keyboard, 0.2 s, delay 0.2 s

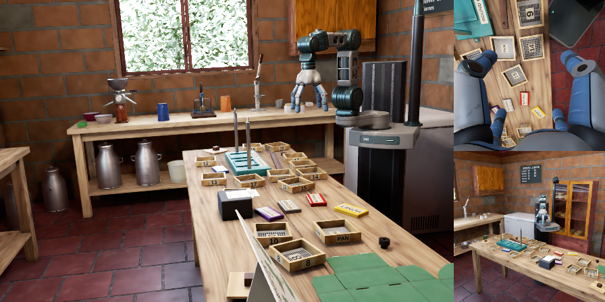R 345 230 1785, 1 100 0, 71 0 -70, 147, tips 0 -84 159, 82 0 160, 0 82 160, -82 0 160. Base. Camera 567, -1 22 97, 100 5 0

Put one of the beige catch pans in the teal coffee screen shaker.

> a15 f28 w4 e7 x8 thumb 0 -4 0 index 7 0 -1 middle 0 7 -1 ring -7 0 -1
